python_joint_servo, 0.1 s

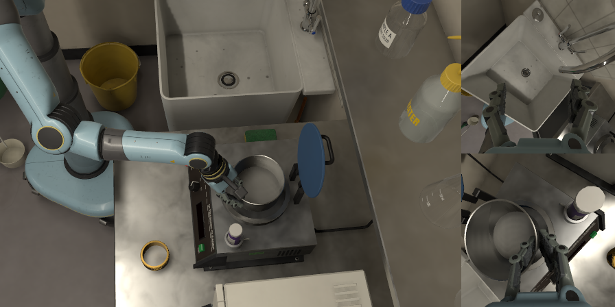R joints 17 35 72 26 -65 -136, 540 -558 165, 43 -19 -88, -74 -63 -22, 3. L joints 30 0 90 0 -95 -136, 601 241 276, 41 0 -91, 64 -71 29, 104. Torso joints 736. Camera 390 -1029 1378, 11 44 -89, 99 -11 6
right.servo_j([0.299, 0.617, 1.256, 0.462, -1.135, -2.380])
right.gripper.move(0.003)
left.servo_j([0.519, -0.001, 1.568, -0.001, -1.666, -2.367])
left.gripper.move(0.104)
torso.move(0.736)

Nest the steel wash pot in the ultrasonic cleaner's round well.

right.servo_j([0.297, 0.604, 1.231, 0.455, -1.104, -2.388])
right.gripper.move(0.000)
left.servo_j([0.518, 0.000, 1.569, 0.000, -1.666, -2.367])
